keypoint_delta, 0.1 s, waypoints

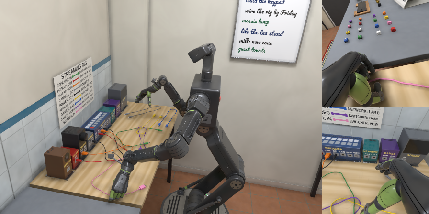R -101 846 1899, -22 88 -42, -87 2 49, 96, tips 15 -12 123, 21 106 124, 4 106 125, -13 107 122, -28 104 102. L -220 1027 1117, -41 91 2, 4 0 100, 14, tips 17 -26 106, 17 -67 108, 7 -43 74, -10 -41 64, -22 -40 59. Base. Camera 1826, 2 42 91, 100 -4 0

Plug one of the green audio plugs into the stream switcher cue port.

R500500501500500499501501501t500500500r500500500l500500500 L501496503500500504499500495t500500501i500500500m500500499r500500500l500500500 B500500500
